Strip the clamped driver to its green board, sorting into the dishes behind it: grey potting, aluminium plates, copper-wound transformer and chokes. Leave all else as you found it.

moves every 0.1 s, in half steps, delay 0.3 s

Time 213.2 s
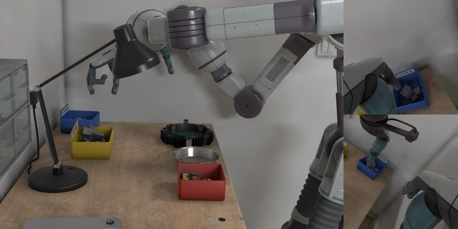C516 R485594750501600500400501500119t521486652i530630654m506630655e584621736 L442606704499600500598501518045t521486654i521397655m509445593e512536601

hold
hold
hold
hold
L500500500
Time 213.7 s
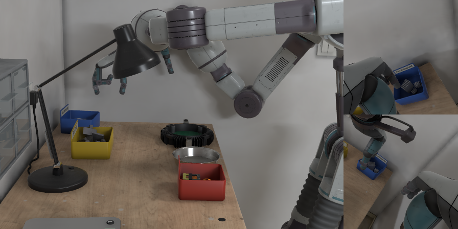C516 R485594750501600500400501500119t521486652i530630654m506630655e584621736 L444606704500600500598500518049t521489654i521395655m509445593e512536601

hold
hold
hold
hold
hold
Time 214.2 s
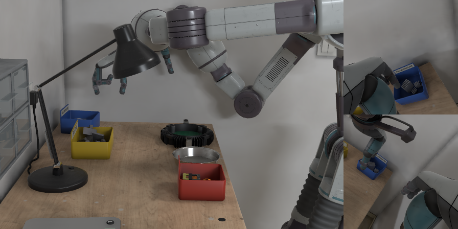C516 R485594750501600500400501500119t521486652i530630654m506630655e584621736 L445606704500600500598500518049t521489654i521395655m509445593e512536601

hold
hold
hold
hold
hold
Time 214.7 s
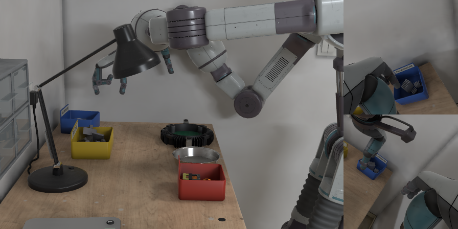C516 R485594750501600500400501500119t521486652i530630654m506630655e584621736 L445606704500600500598500518049t521489654i521395655m509445593e512536601

done
